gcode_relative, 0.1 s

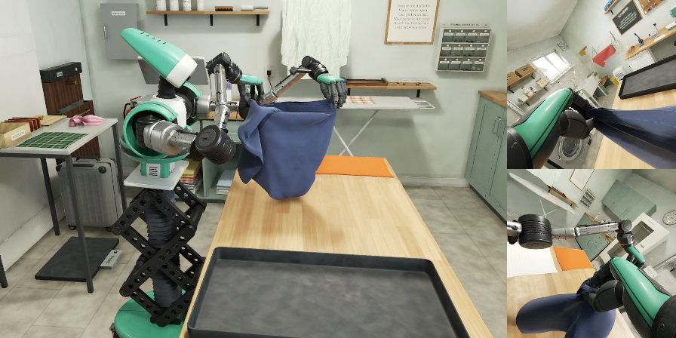R 362 -10 533, 21 18 -96, 71 65 27, 2, tips 15 34 124, 21 49 125, 1 52 127, -13 48 122, -28 49 109. L 662 -14 530, 24 -39 -89, -47 76 -46, 0, tips 17 -45 122, 22 -57 127, 4 -53 126, -13 -47 122, -28 -49 109. Base. Camera 489 -1561 879, -8 93 -37, 100 8 0

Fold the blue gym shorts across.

T1 G91 G1 X-0.3 Y-8.7 Z-8.8 A-0.7 B0.7 C-0.5 S0.0
T2 G91 G1 X-0.6 Y-9.5 Z-8.1 A0.1 B0.1 C-0.4 S0.0
